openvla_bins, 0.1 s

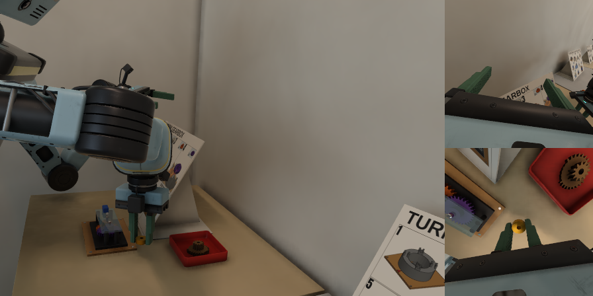R -189 210 846, -6 98 19, 98 10 -18, 27. L -189 -150 1145, 95 18 -25, -29 33 -90, 110. Base. Camera 428, 7 -98 -19

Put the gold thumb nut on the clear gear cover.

122 115 132 129 123 127 49 128 128 128 128 128 128 255 128 128 128
